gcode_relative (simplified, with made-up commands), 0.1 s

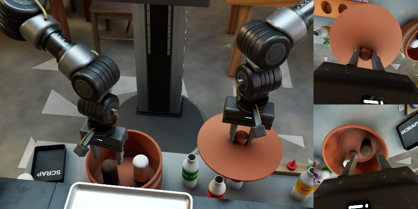R 576 -71 148, 0 0 -100, -19 -98 0, 58. L 545 272 240, 0 0 -100, -11 -99 0, 33. Base. Camera 1115 124 963, -67 -8 -74, -11 99 0

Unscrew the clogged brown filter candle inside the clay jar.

T1 G91 G1 X1.1 Y-1.0 Z-0.6 A-0.1 B0.2 C-0.5 S58.0
T2 G91 G1 X0.0 Y0.0 Z0.0 A0.0 B0.0 C0.0 S0.0
